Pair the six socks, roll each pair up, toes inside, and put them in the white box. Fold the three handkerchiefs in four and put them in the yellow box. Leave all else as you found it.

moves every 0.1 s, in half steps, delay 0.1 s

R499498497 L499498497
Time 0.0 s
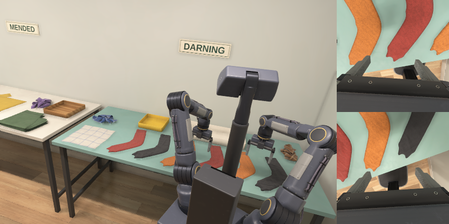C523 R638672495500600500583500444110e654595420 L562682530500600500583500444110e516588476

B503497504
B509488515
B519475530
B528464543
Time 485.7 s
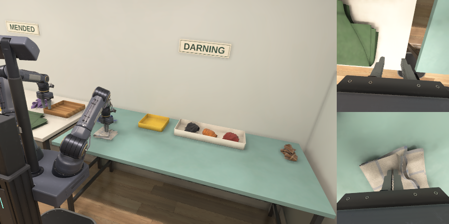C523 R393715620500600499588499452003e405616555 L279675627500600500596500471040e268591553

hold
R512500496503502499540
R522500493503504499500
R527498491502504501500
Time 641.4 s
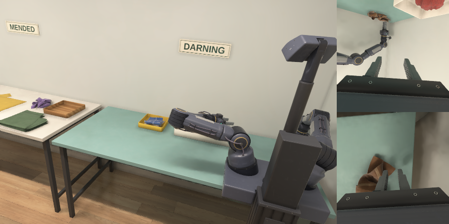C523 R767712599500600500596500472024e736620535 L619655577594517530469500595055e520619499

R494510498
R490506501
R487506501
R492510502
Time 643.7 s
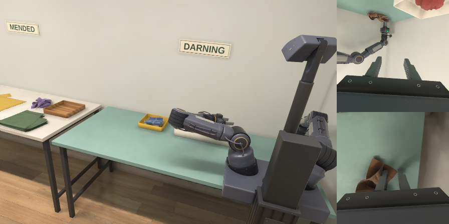C523 R765718600500600500596500472021e735623536 L619655577594517530469500595055e520619499

R497504498500500500497
R497504498
R497504498500500500497
R494504498
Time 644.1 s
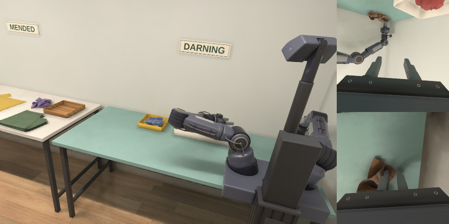C523 R764718600500600500596500472014e735623536 L619655577594517530469500595055e520619499

R494504498500500500497
hold
R497504498500500500497
R494504498
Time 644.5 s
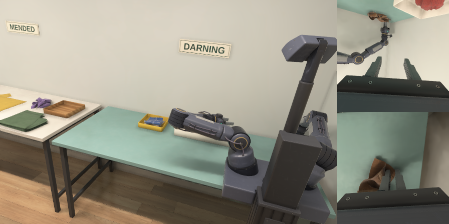C523 R763718600500600500596500472007e734623537 L619655577594517530469500595055e520619499

R494504498500500500497
hold
R497506498
R497504498
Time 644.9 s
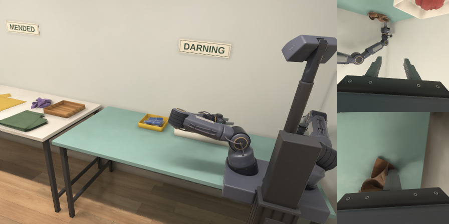C523 R763718601501600500596499472000e734622537 L619655577594517530469500595055e520619499

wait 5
R499502497
hold
hold
R499492497
R501488496499500502500
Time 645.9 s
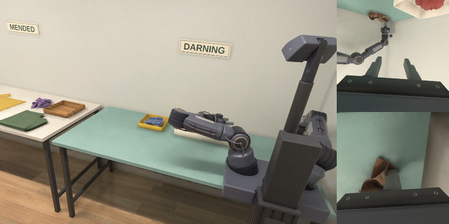C523 R762718601501600500596499472000e734622537 L619655577594517530469500595055e520619499

hold
R499496497
hold
hold
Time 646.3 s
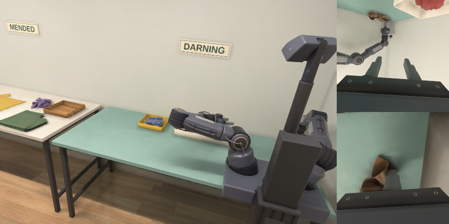C523 R762716600500600500596500472000e734622537 L619655577594517530469500595055e520619499

hold
R505494496500500500524
R508490495
R509486497
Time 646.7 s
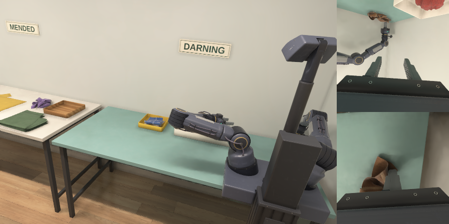C523 R763715600500600500596500472000e734621537 L619655577594517530469500595055e520619499

R509486497
R509486497
R508488495
R505492496
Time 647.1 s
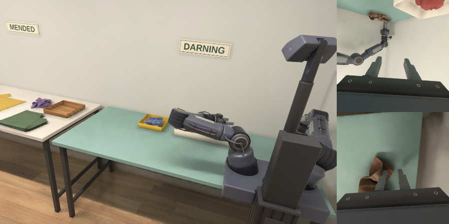C523 R764713600500600500596500472024e735620536 L619655577594517530469500595055e520619499

hold
R501498498
hold
hold
R500478500502488501508
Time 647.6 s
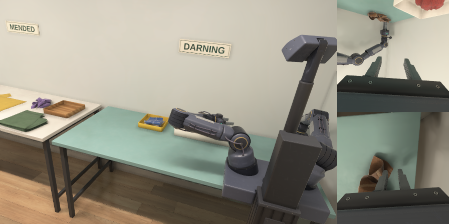C523 R765712600500600500596500472024e735620536 L619655577594517530469500595055e520619499

R499458502502476501500
R497454505500470500500
R494468506500470500500
R493476507500470500500
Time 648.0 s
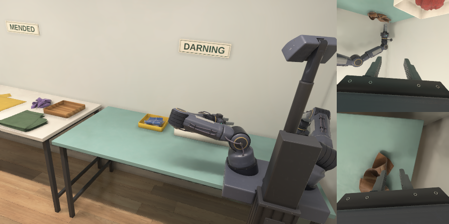C523 R764705601500600500599500488032e735617535 L619655577594517530469500595055e520619499

R492480509500470500500
R488482511500470500500
R488486511500472500500
R491492506500482500500
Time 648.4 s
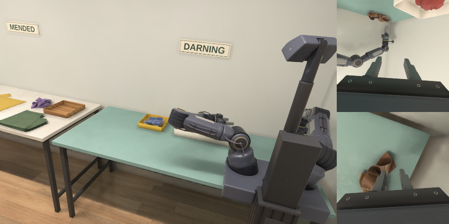C523 R762701603500600500600500510032e734616535 L619655577594517530469500595055e520619499

R497496501
hold
hold
R503506495502508501475
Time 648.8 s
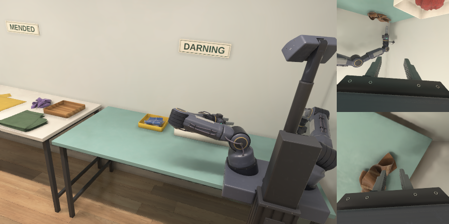C523 R762701604500600500599500515032e734617535 L619655577594517530469500595055e520619499

R505510492502516501500
R509514489502522501500
R507514490501522503500
R507514490501522503500
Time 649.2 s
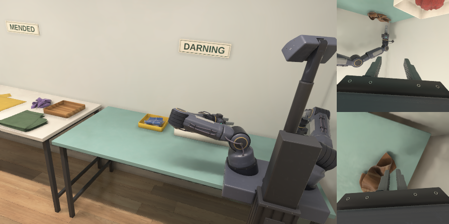C523 R763703603499600501600501503008e735616535 L619655577594517530469500595055e520619499

R505512492499522502500
R504512493500522500500
R502514494502520501500
R502514494502518501500
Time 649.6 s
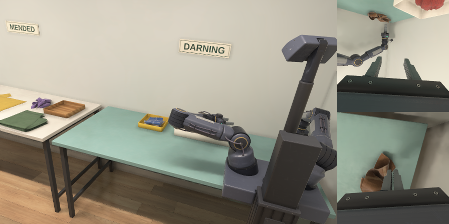C523 R764706602498600501599502488004e735618535 L619655577594517530469500595055e520619499

R502516494499516502500
R501520496499516502500
R501524496500512500500
R501526496500510500500
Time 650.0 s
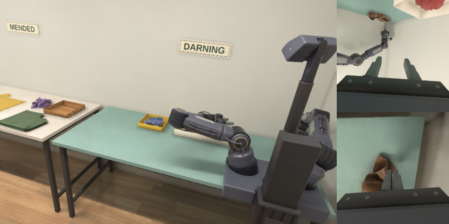C523 R764710601497600501597503476004e736619535 L619655577594517530469500595055e520619499

R499526497
R501524498500504500500
R498524499
R499514497
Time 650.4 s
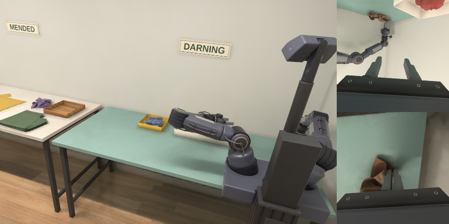C523 R764716601497600501596503472004e736623536 L619655577594517530469500595055e520619499

hold
hold
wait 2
R500500500
R500502500
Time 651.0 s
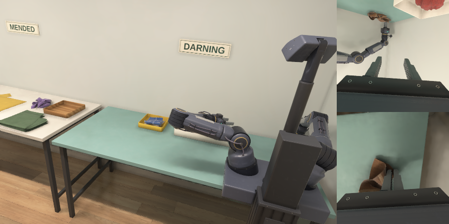C523 R763717601497600501596503472004e736624536 L619655577594517530469500595055e520619499

R499504497
R501504496
R499504497
hold
hold
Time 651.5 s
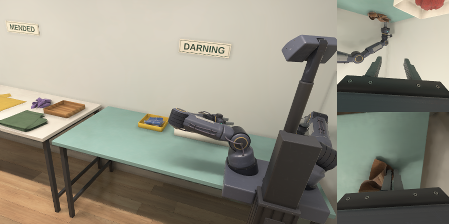C523 R763718601497600501596503472004e736624536 L619655577594517530469500595055e520619499

R499504497500500500522
hold
hold
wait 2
R502504497
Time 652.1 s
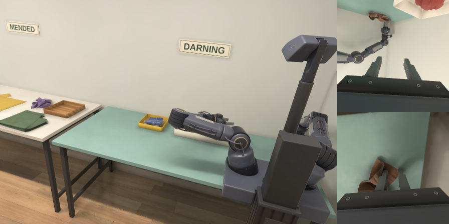C523 R763718601498600501596503472026e736624536 L619655577594517530469500595055e520619499

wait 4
R501502496
hold
hold
hold
R501504496501500498500
R501504496501500496500
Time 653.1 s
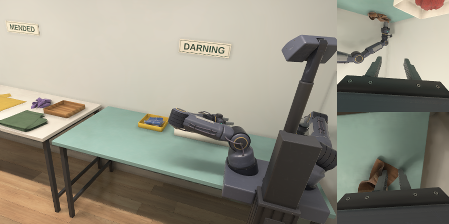C523 R763718601498600501596502472026e736624536 L619655577594517530469500595055e520619499

hold
hold
hold
R499504497499500502497
hold
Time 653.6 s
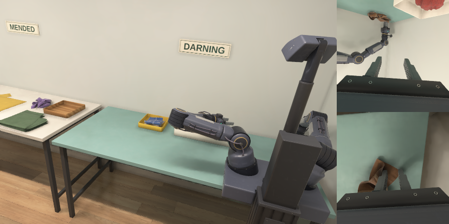C523 R763718601500600501596501472026e735623537 L619655577594517530469500595055e520619499

R497504498
R497504498500500500508
R494504498500500500497
R494506498
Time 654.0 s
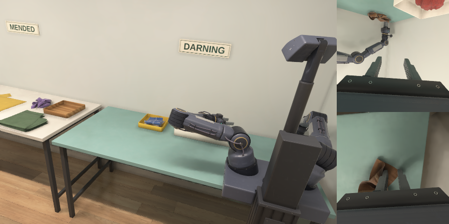C523 R763718601500600501596500472023e735624537 L619655577594517530469500595055e520619499

R494504498
R494504498500500500508
R494504498
R494506498499500502497
